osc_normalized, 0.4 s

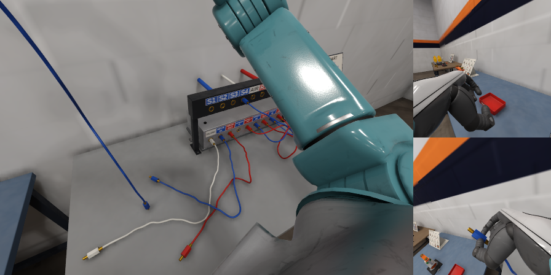R 499 7 1532, 8 87 -49, 99 -11 -3, 4, tips 18 34 106, 18 60 108, 7 46 63. L 394 475 1063, 67 -21 -71, -52 -81 -25, 17, tips 17 -25 106, 17 -70 107, 6 -44 74. Base. Head -42 42. Camera 106 -56 1449, 55 -50 -67, -67 -74 0

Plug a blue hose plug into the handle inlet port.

[0.018, -0.105, -0.328, -0.074, 0.067, -0.163, 1.00, -0.015, -0.056, 0.046, -0.013, 0.041, 0.038, 0.000, 0.000, -0.007, 0.000, 0.000, 0.000, 0.000, 0.000, 0.000, 0.65, 0.000, 0.000, 0.000, 0.000, 0.000, 0.000, 0.000, 0.000, 0.000, 0.000, 0.000, 0.000, 0.000, 0.000]
